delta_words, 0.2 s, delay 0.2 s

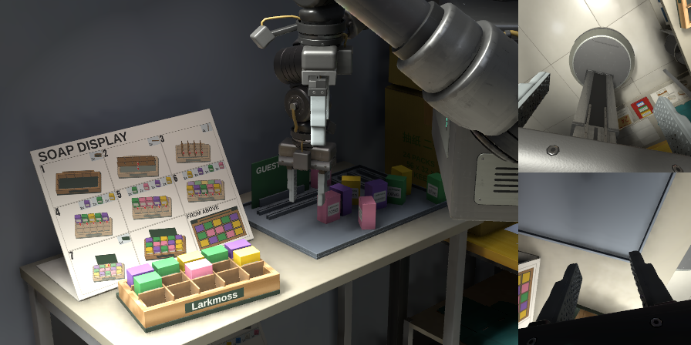R 87 708 1667, -1 100 0, 93 1 -37, 51. L 82 393 1201, 0 100 0, 11 0 99, 110. Base. Camera 821, -1 36 93, 100 2 0

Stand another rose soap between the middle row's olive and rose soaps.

R right 50 down 12 away 103 cw 27 open 1 L right 0 tipaway 0 B500500500
